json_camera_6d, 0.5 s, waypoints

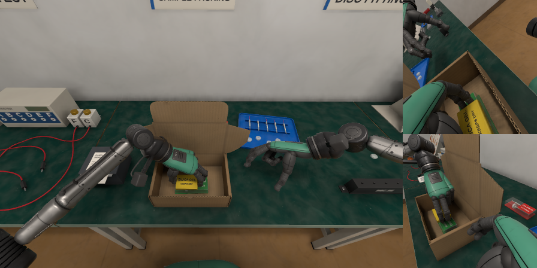R 174 113 487, -47 83 29, -66 -55 51, 83, tips 15 -2 125, 24 96 126, 6 96 126, -10 40 66, -21 39 59. L -46 150 544, -1 68 73, -100 -1 0, 65, tips 14 -7 124, 24 -87 126, 6 -87 125, -10 -43 56, -22 -42 51. Base. Head -3 43. Camera 553, 0 -68 -74
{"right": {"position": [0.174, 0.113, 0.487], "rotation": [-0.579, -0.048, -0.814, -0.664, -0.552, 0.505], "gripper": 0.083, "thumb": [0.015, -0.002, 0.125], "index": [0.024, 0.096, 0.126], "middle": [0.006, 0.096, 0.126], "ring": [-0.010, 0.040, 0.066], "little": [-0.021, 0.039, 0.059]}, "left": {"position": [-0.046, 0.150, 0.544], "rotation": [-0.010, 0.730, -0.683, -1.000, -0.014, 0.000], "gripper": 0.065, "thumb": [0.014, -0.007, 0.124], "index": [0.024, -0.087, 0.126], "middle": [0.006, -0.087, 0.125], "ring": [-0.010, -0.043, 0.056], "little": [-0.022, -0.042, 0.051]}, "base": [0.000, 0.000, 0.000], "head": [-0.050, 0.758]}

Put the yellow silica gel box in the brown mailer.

{"right": {"position": [0.194, 0.046, 0.576], "rotation": [-0.607, -0.149, -0.781, -0.568, -0.606, 0.557], "gripper": 0.083, "thumb": [0.015, -0.002, 0.125], "index": [0.024, 0.096, 0.126], "middle": [0.006, 0.096, 0.126], "ring": [-0.010, 0.040, 0.066], "little": [-0.021, 0.039, 0.059]}, "left": {"position": [-0.046, 0.153, 0.550], "rotation": [-0.006, 0.734, -0.679, -1.000, -0.008, 0.001], "gripper": 0.072, "thumb": [0.014, -0.003, 0.124], "index": [0.024, -0.092, 0.126], "middle": [0.007, -0.092, 0.125], "ring": [-0.010, -0.043, 0.056], "little": [-0.021, -0.041, 0.051]}, "base": [0.000, 0.000, 0.000], "head": [-0.053, 0.758]}
